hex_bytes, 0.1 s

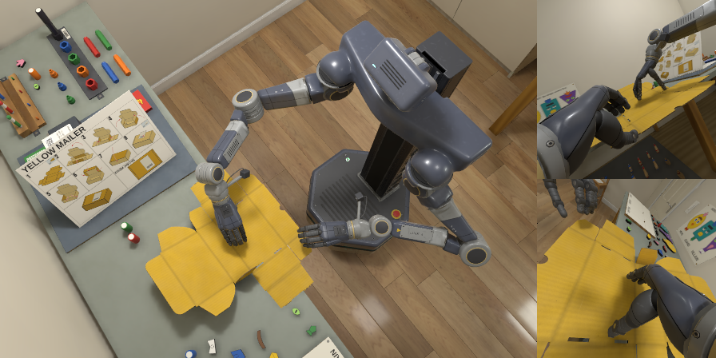R -182 1455 368, 2 100 -7, 39 -7 -92, 96, tips 15 -12 123, 21 104 125, 4 106 126, -12 107 121, -28 105 102. L 51 1448 340, -77 64 2, 63 74 23, 44, tips 15 -17 124, 21 -76 126, 4 -76 125, -12 -77 122, -28 -79 110. Base. Camera 2372, -5 94 34, 100 5 0

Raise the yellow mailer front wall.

7DE80684984680676F00080080080080080080080080080080080080080080080082F82286E80F80B8138A5800800800800800800800800800800800800800800800800800800
